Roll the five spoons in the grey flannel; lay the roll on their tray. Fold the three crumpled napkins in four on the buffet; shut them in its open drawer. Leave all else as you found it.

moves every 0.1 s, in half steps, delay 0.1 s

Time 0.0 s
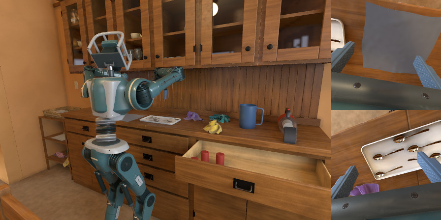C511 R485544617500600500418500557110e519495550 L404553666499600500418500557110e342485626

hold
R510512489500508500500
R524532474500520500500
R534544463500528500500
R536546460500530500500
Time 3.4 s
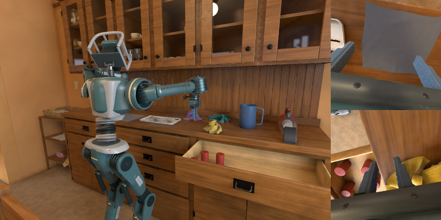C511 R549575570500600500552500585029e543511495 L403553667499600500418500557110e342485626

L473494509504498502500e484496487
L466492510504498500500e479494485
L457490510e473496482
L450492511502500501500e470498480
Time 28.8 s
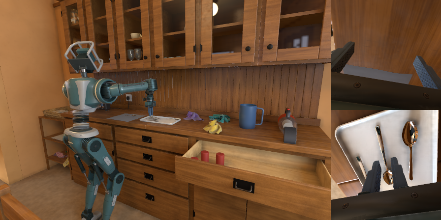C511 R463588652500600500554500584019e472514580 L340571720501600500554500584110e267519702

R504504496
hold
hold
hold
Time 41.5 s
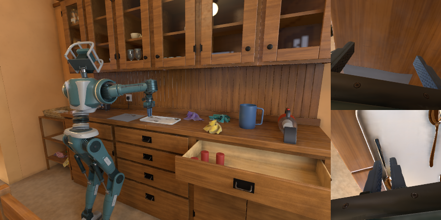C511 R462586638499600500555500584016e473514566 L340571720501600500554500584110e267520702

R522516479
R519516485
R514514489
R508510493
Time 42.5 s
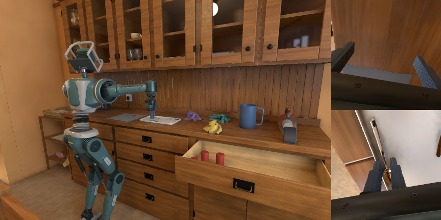C511 R468590633499600500555500584016e473516560 L340571720500600500554500584110e267519702

R500508500
R500508500
R500508500501500498500
R500508500
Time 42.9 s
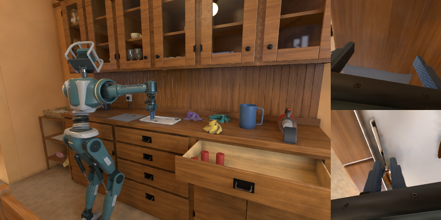C511 R468591633500600500555500584016e473516561 L340571720500600500554500584110e267519702

R498508499500498500500
R500508500
R500508500
R500508500
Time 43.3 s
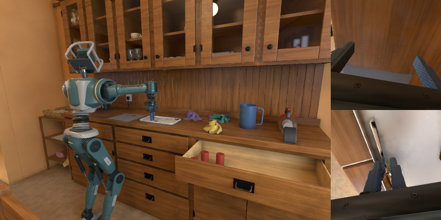C511 R467593633500600500554500584016e473517561 L340571720500600500554500584110e267519702

R500508500500498500500
R500508500
R500500500500500500500
hold
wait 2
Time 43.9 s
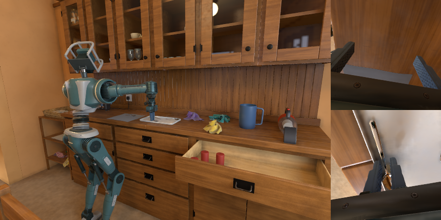C511 R467594633500600500554500584016e473517561 L340571720500600500554500584110e267519702

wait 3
R502500501
R503500504
R503502504
R502506501
R502506501
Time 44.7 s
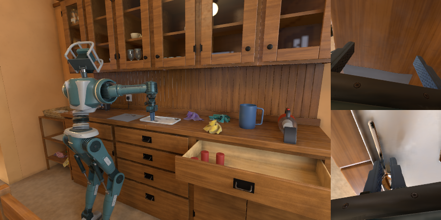C511 R468594633500600500554500584016e473517562 L340571720500600500554500584110e267519702

R500506500
hold
hold
hold
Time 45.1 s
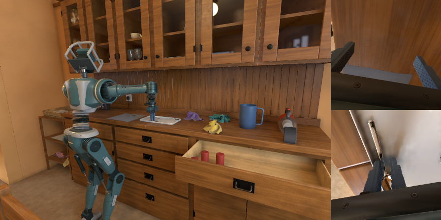C511 R468595633500600500554500584016e473518562 L340571720500600500554500584110e267519702

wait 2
R498500499500500500495
R499500497
R497500496500500500496
R497500496500500500497
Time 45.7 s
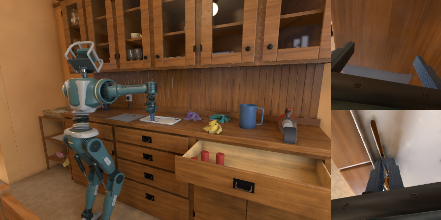C511 R468595633500600500554500584011e473518562 L340571720500600500554500584110e267519702

R499500497500500500497
hold
hold
R500494500500500500497
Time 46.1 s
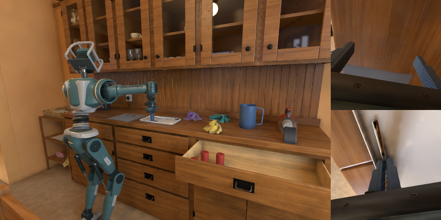C511 R467595632500600500554500584005e473518561 L340571720500600500554500584110e267519702

R500488500
R500476500
R497468501498500499505
R497464501
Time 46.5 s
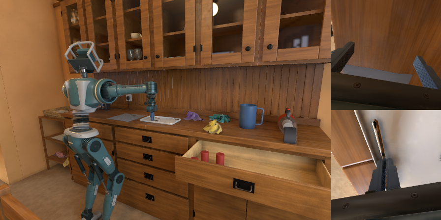C511 R467593632500600500554500584004e473517560 L340571720500600500554500584110e267519702

R496468503
R490480511
R479494523
R471500535
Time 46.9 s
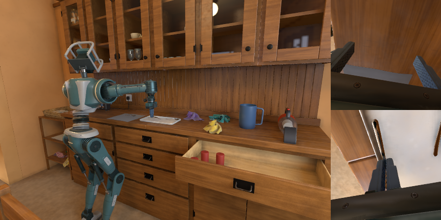C511 R466586633500600499554500584005e473515561 L340571720500600500554500584110e267519702

R463500542
R454500551e499490560
R447500556e496490565
R443498563e491490576
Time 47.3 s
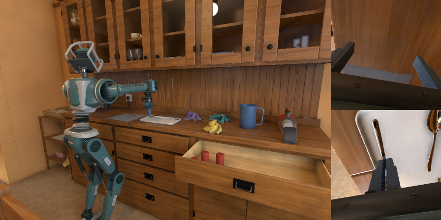C511 R458586642500600499554500584005e473514571 L340571720500600500554500584110e267519702

R441498564
R441498564
R441500564
R441498564
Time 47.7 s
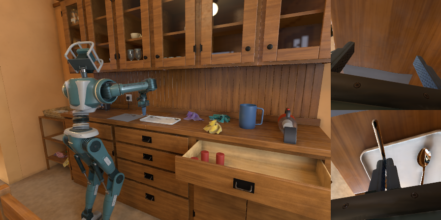C511 R446586656500600499554501584005e470513588 L340571720500600500554500584110e267519702

R441498564
R440498566
R442498567
R441500564
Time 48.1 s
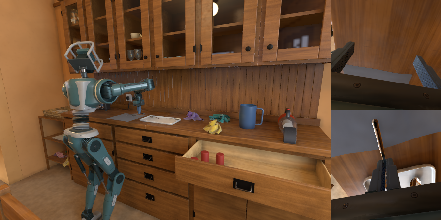C511 R433586671500600499554501584005e464514605 L340571720500600500554500584110e267519702

R441498564e451496567
R444498562e448496563
R449498557e451502554
R456500547e458510544
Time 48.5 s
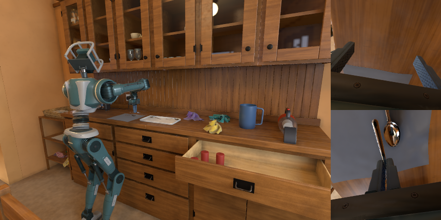C511 R420586685500600499554501584005e453514620 L340571720500600500554500584110e267520702

R464500540
R470504532
R475510523
R479514519
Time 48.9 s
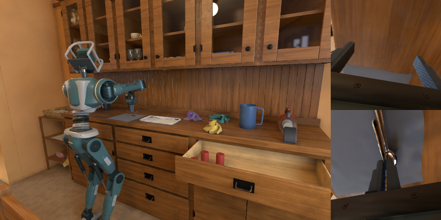C511 R412586694500600499554500584005e445516628 L340571720500600500554500584110e267519702

R482516518
R487514513
R491508509
R496504504
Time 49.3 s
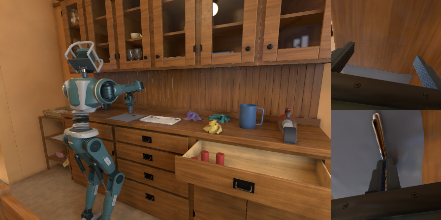C511 R408589698500600499554500584005e440518632 L340571720500600500554500584110e267519702

hold
hold
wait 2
R500502500
R500504500
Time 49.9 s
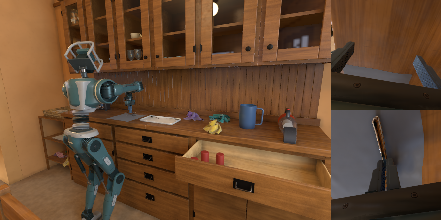C511 R407590698500600500554500584005e440519632 L340571720500600500554500584110e267519702

R500506500
R500506500
R500508500
R500508500
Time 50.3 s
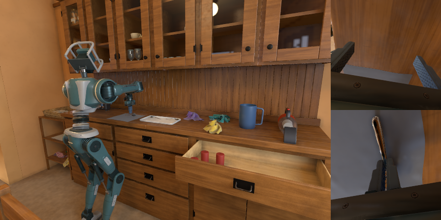C511 R407591698500600500554500584005e439519632 L340571720500600500554500584110e267519702

R500506500
R500506500
R501506498
R501506498
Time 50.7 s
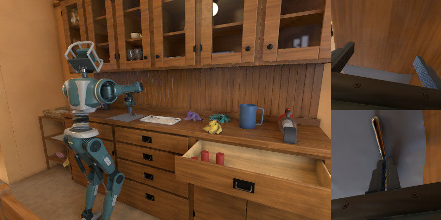C511 R407592698500600500554500584005e439520633 L340571720500600500554500584110e267519702

R500506500
R500506500
R500506500502500501500
R502504501
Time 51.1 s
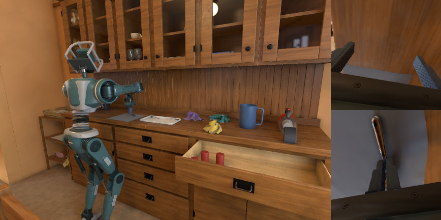C511 R407594698500600500554500584005e439521633 L340571720500600500554500584110e267519702

R500500500500500500500
hold
hold
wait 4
R500498500500500500513
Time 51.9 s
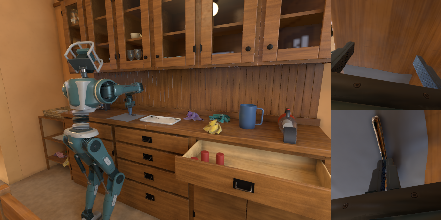C511 R408594698500600500554500584005e440521632 L340571720500600500554500584110e267519702

hold
hold
hold
hold
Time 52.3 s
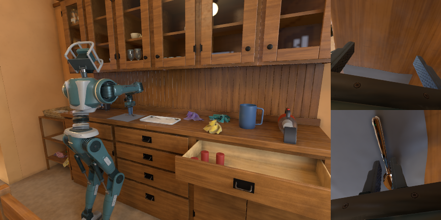C511 R407593698500600500554500584018e440521632 L340571720500600500554500584110e267519702

hold
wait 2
R499494502
R499488502
R499476502
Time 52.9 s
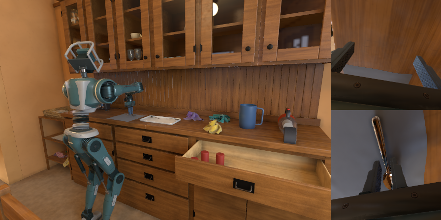C511 R407593698500600500554500584018e440520632 L340571720500600500554500584110e267519702

R500468500
R503468499
R505474498
R517484493
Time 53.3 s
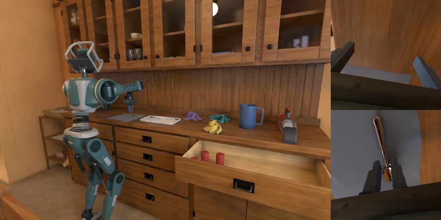C511 R408586698500600500554500584018e440517632 L340571720500600500554500584110e267519702

R530494484
R544500475
R553502471500502500500
R564500465
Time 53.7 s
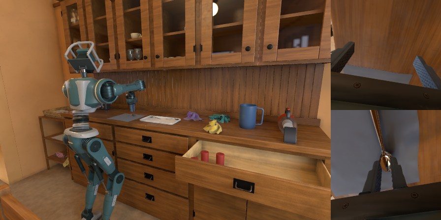C511 R415585694500600500554500584018e445516628 L340571720501600500554500584110e267519702

R573500461500502500500
R577500458
R578500456500502500500
R578500456
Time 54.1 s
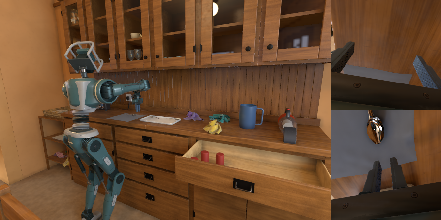C511 R431585686500600500555500583018e455515618 L340571720501600500554500584110e267519702

R578500456500502500500
R580500457
R580500457498502499500e528496449
R575502457e523496454
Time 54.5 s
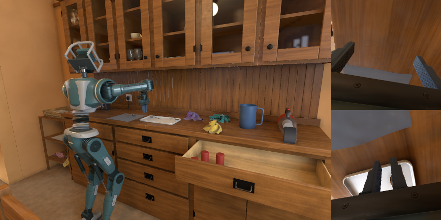C511 R448585676500600501556499583018e464515605 L340571720501600500554500584110e267519702

R572500460500502500500e522500453
R562500466e517500457
R552500472500502500500
R540504478
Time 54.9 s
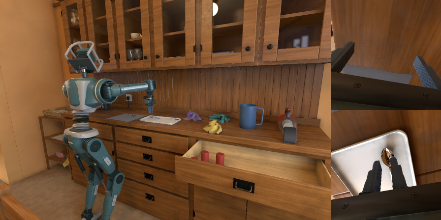C511 R462585668500600501557500582018e469515595 L340571720500600500554500584110e267519702

R531510482
R527516487
R521520488
R516516490
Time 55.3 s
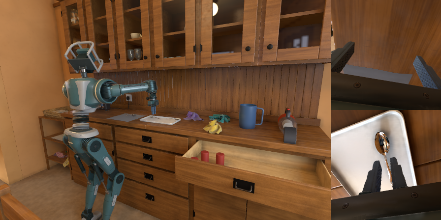C511 R469588664500600500558500582018e470516591 L340571720501600500554500584110e267519702

R510510494
R505506498
hold
R500500500
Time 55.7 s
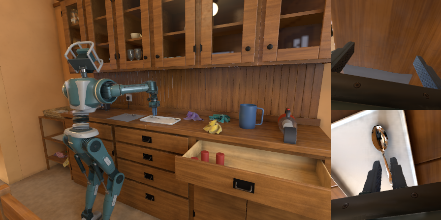C511 R471590663500600500558500582018e470517590 L340571720500600500554500584110e267519702

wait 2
R500504500
R500508500
R498512499
R498514499500498500500
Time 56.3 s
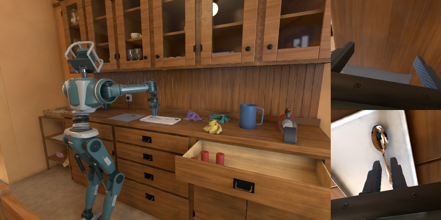C511 R471591663500600500558500582018e471518590 L340571720500600500554500584110e267519702

R498516499
R498516499
R499514497
R501510498500498500500
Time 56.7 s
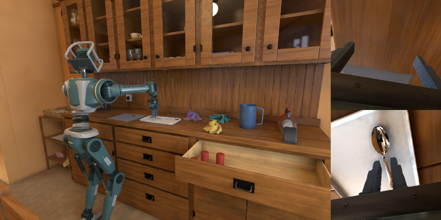C511 R471594662500600500557500582018e470519590 L340571720500600500554500584110e267519702

hold
hold
hold
R499500502500500500495
hold
